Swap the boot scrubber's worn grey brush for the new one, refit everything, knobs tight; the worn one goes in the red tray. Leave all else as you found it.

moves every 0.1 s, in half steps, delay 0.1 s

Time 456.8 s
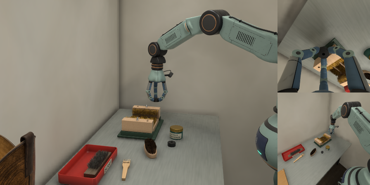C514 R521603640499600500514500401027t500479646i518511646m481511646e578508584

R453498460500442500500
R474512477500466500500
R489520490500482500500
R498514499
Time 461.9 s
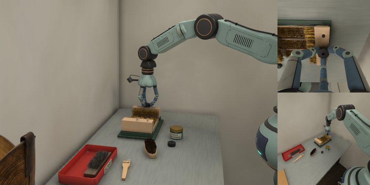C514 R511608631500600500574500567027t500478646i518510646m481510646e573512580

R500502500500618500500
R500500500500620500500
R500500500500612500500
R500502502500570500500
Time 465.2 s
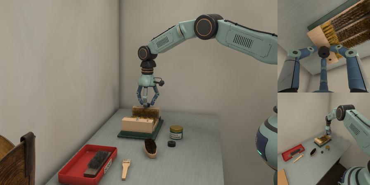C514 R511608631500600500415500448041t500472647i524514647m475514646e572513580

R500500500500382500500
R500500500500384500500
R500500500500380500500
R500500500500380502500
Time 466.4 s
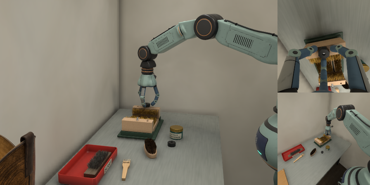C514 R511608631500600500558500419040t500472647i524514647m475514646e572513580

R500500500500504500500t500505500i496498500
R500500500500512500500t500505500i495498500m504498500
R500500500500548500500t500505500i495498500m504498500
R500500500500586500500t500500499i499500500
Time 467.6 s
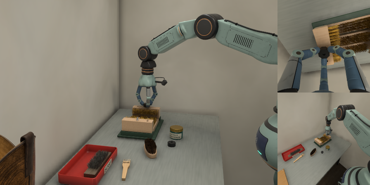C514 R511608631500600500412500452027t500480646i519510646m481512646e572512580

R499500502500610500500
R499500502500610500500
R499500502500608500500i485495493m511491494
R499500502500610502500
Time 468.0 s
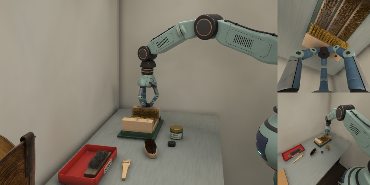C514 R511608630500600500405500532027t500479646i519509646m481512646e572513580

R500500502500610502500
R501500504500608500500
R501500504500610500500
R500500502500610500500i485496494
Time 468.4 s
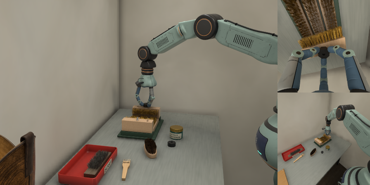C514 R511608630500600500459500591027t500479646i519510646m481511646e572513580

R500500502500612500500
R501500504500610500500
R502500501500610500500
R502500501500610500500
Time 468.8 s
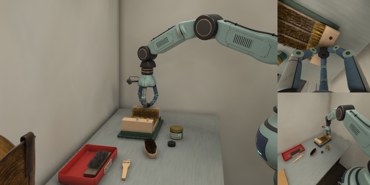C514 R510608631500600500539501592027t500479646i518510646m481511646e572513580

R502500501500612500500
R502500501500612500500
R502500501500610498500
R502500500500610498500
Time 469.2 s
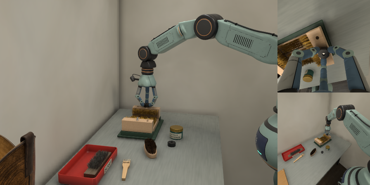C514 R510608631499600500594501533027t500479646i518510646m480511646e572513580

R502500500500612500500
R502500500500602500500
R502500500500562498500
R500500500500522498500
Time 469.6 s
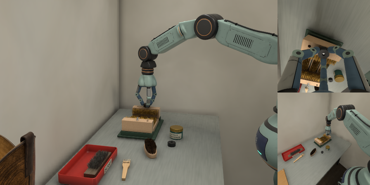C514 R511608631500600500590500457027t500479646i518510646m480511646e572513580

hold
R500500498500500500500t500508497i489497496m511493495
Rt500505498i493498497m507496497
Rt500502499i497499499m502499499
R501500498500498500500t500499500i501500500m499500500
R501498498500496500500t500497500i502501500m497501500
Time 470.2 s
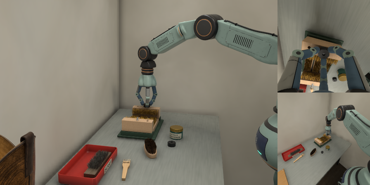C514 R511608631500600500589500455028t500479646i519511646m480511646e572513580

R501498498500488500500t500495500i504503500m496502500
R500500498500450500500t500494500i505504500m496503500
R500500500500406500500t500495500i504503500m498502500
R500500500500384500500t500498500
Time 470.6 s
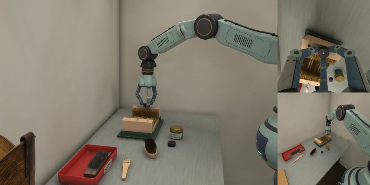C514 R511608630500600500596500471037t500473646i522513646m476513646e572512580

R500500500500382500500
R500500500500382500500
R500500500500380502500
R500500500500382502500
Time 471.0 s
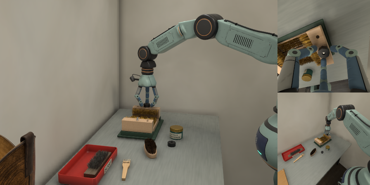C514 R511608630500600500584500555041t500471646i525514647m475514646e572513580

R500500500500382500500
R500500500500380500500
R500500500500380500500
R500500502500380500500
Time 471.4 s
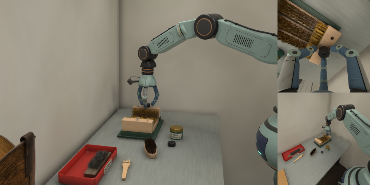C514 R511608630500600500511500599041t500471646i525514647m475514646e572512580

R500500500500380500500
R500500500500382500500
R500500500500380500500
R500500500500380500500
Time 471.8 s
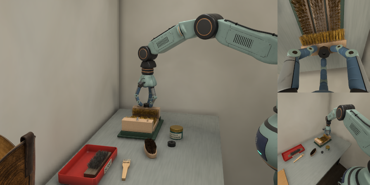C514 R511608631500600500430500571041t500471646i525514647m475514646e572512580

R500500500500380500500
R500500500500384500500
R500500500500382500500
R500500500500380500500
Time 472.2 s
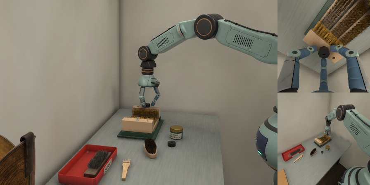C514 R511608631500600500401500490041t500471646i525514647m475514646e572512580

R500500500500382500500
R500500500500382500500
R500500500500380500500
R500500500500380502500
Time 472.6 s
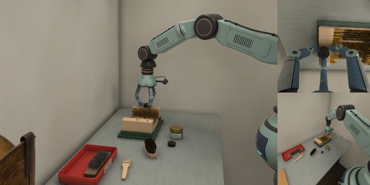C514 R511608631500600500445500417041t500471646i525514647m475514646e572513580

R500500500500382502500
R500500500500380500500
R500500500502388500500
R500500500500428500500
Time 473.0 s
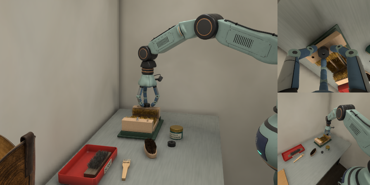C514 R511608631500600499530500405041t500471646i525514647m475514646e572513580

R500500500500474500500
hold
hold
Rt500505500i496497500m504498500
R500500500500502500500
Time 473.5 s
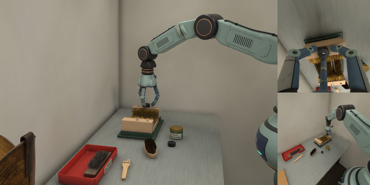C514 R511608631500600500558500419041t500471646i525514647m475514646e572512580

R500500500500504500500t500505500i496497500m504498500
R500500500500510500500t500505500i496498500m504498500
R500500500500546500500t500505500i496498500m504498500
R500500500500588500500t500499500i496498500m499500500
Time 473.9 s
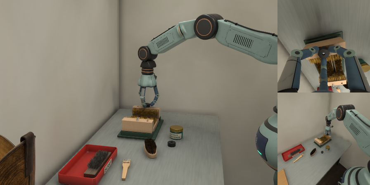C514 R511608631500600500555500417031t500477647i520511647m479512647e572512580

R502500500500608500500t500503499i497499499m502498499
R502500500500612500500t500507497i492496496m508495496
R500500500500612500500t500512496i488494494m513492494
R498500500500610500500t500511495i486494493m515491493
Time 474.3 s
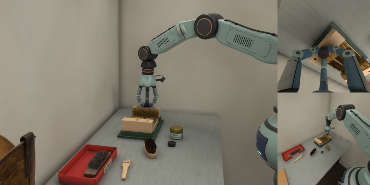C514 R511608631500600500486500401028t500478647i519510647m480512647e573512580

R498500500500608500500m514490493
R498500500500608500500
R498498500500608500500m512490493
R498498500500610500500i485496493
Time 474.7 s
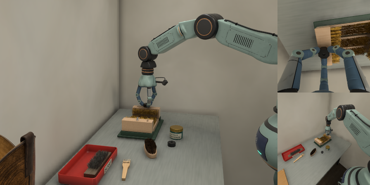C514 R511608630500600500418500443027t500479646i519509646m481512646e572512580

R500500500500612500500
R500498502500612500500
R500498502500612500500
R500498502500610500500
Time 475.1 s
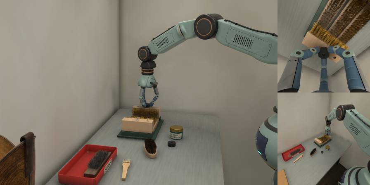C514 R511609630500600500403500522027t500479646i518509646m481512646e572512579

R500498502500608500500
R500498502500610500500
R502498501500610500500i485497494m512489494
R502498501500610500500
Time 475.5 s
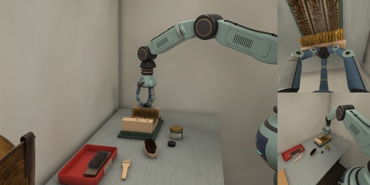C514 R510609630500600500450500587027t500479646i518509646m481512646e572513579

R502500501500610500500
R502500501500610500500
R504498501500610500500
R504500501500612500500
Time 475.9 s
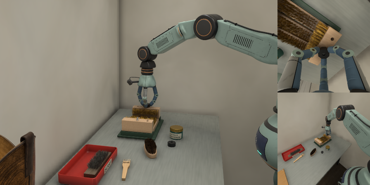C514 R510609630500600500529500596027t500479646i518510646m481512646e572513580

R504500499500610500500
R504498499500610500500
R504500499500610500500
R504500499500610500500
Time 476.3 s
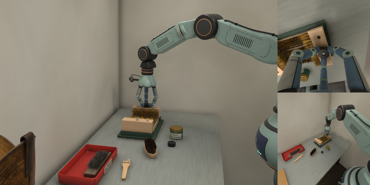C514 R510609631499600500590501543027t500479646i518510646m481511646e572512580

R501500498500610498500
R501500498498602499500
R501500498500562500500
R501500498500524500500
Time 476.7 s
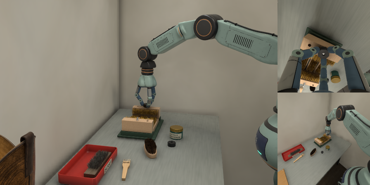C514 R511609631500600500594500465027t500479646i518509646m480511646e572513580

R500498498500504500500
Rt500510496i485498494
Rt500508497i489498496m510493495
R499500496500498500500t500503499i496499499m504497499
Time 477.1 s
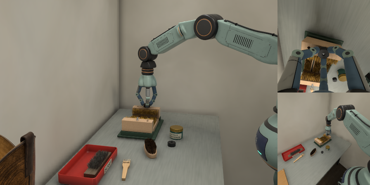C514 R511609631500600500589500455027t500479646i518510646m480511646e572513580

R499500496500496500500t500499500i501500500m499500500
Rt500497500i503501500m497501500
R500500498500488500500t500495500i504503500m496502500
R500500498500450500500t500494500i505504500m496503500
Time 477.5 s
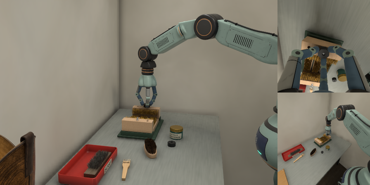C514 R511609631500600500590500456031t500477647i520510647m479512647e572513580

R502500500500412500500t500496500
R502500500500394500500m499501500
R500500500500390500500
R498500500500390500500
